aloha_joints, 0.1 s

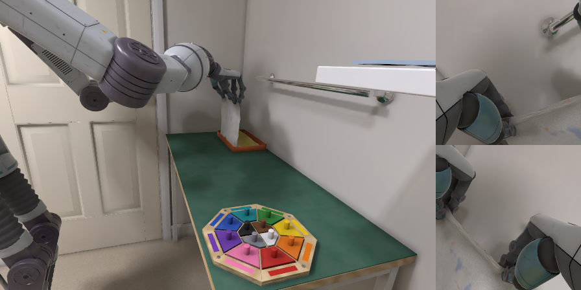R joints 62 17 -64 83 5 -57 58, 854 89 983, 40 7 -91, 90 16 41, 0, tips 20 50 153, 35 58 153, 6 64 156. L joints 38 13 -5 87 9 -55 7, 880 274 983, 40 1 -92, -92 -2 -40, 0, tips 21 -49 153, 27 -67 156, 6 -57 153. Torso joints 559. Base. Camera 355 -900 1128, 37 87 -31, 92 -38 3
[0.671, 0.225, -0.085, 1.521, 0.159, -0.963, 0.114, 0.00, 0.021, -0.049, 0.153, 0.027, -0.067, 0.156, 0.006, -0.057, 0.153, 1.085, 0.289, -1.118, 1.456, 0.082, -0.997, 1.014, 0.00, 0.020, 0.050, 0.153, 0.035, 0.058, 0.153, 0.006, 0.064, 0.156, 0.559, 0.000, 0.000, 0.000]

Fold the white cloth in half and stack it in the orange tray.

[0.662, 0.218, -0.083, 1.501, 0.141, -0.919, 0.119, 0.00, 0.024, -0.077, 0.142, 0.029, -0.046, 0.147, 0.007, -0.052, 0.150, 1.081, 0.290, -1.129, 1.434, 0.065, -0.968, 1.030, 0.00, 0.024, 0.075, 0.143, 0.029, 0.044, 0.147, 0.007, 0.052, 0.150, 0.559, 0.000, 0.000, 0.000]
